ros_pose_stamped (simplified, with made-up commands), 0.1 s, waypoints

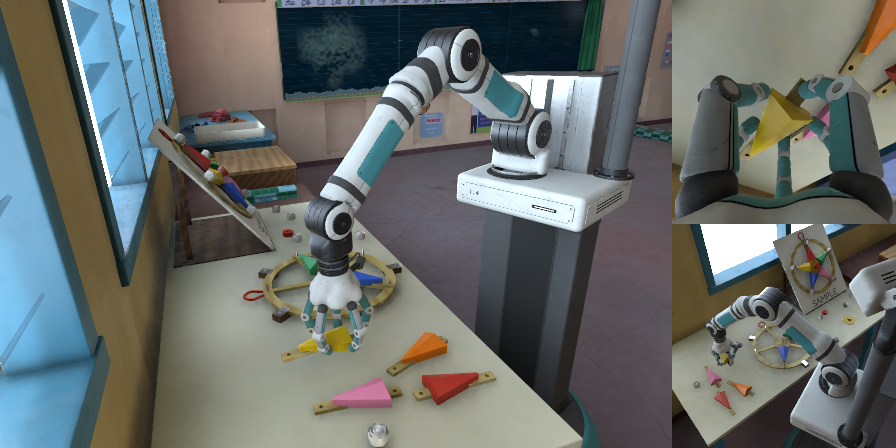R 671 -8 78, -2 1 -100, 59 81 0, 64, tips 0 -39 147, 38 -13 146, 23 32 147, -24 33 147, -38 -13 147. Base. Camera 1126 566 610, -58 -72 -37, -77 64 -5
pose: {position: {x: 0.6707, y: -0.0082, z: 0.0777}, orientation: {x: -0.308, y: -0.951, z: -0.003, w: 0.014}}
gripper: {position: 0.0636}
thumb: {thumb_x: 0.0000, thumb_y: -0.0387, thumb_z: 0.1469}
index: {index_x: 0.0385, index_y: -0.0126, index_z: 0.1462}
middle: {middle_x: 0.0231, middle_y: 0.0320, middle_z: 0.1468}
ring: {ring_x: -0.0242, ring_y: 0.0334, ring_z: 0.1467}
little: {little_x: -0.0384, little_y: -0.0128, little_z: 0.1467}
base: {forward: 0.0000, left: 0.0000, turn_left: 0.000}

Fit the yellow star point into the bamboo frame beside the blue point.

pose: {position: {x: 0.6644, y: -0.0180, z: 0.0963}, orientation: {x: -0.281, y: -0.960, z: -0.008, w: -0.011}}
gripper: {position: 0.0618}
thumb: {thumb_x: 0.0000, thumb_y: -0.0382, thumb_z: 0.1468}
index: {index_x: 0.0382, index_y: -0.0128, index_z: 0.1464}
middle: {middle_x: 0.0230, middle_y: 0.0315, middle_z: 0.1467}
ring: {ring_x: -0.0244, ring_y: 0.0328, ring_z: 0.1466}
little: {little_x: -0.0371, little_y: -0.0127, little_z: 0.1465}
base: {forward: -0.0002, left: -0.0002, turn_left: 0.000}
